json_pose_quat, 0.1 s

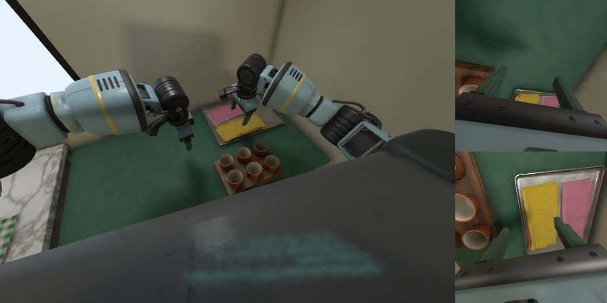R 577 -213 177, 21 6 -98, 94 25 22, 80. L 519 27 178, 22 5 -97, 94 24 23, 85. Base. Camera 114 -21 608, 56 -17 -81, -29 -96 0
{"right": {"position": [0.577, -0.213, 0.177], "rotation": [0.068, 0.606, 0.788, 0.088], "gripper": 0.080}, "left": {"position": [0.519, 0.027, 0.178], "rotation": [0.070, 0.611, 0.783, 0.089], "gripper": 0.085}, "base": [0.000, 0.000, 0.000]}

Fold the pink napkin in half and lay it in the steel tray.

{"right": {"position": [0.569, -0.224, 0.200], "gripper": 0.110}, "left": {"position": [0.502, 0.055, 0.201], "rotation": [0.070, 0.611, 0.784, 0.089], "gripper": 0.110}}
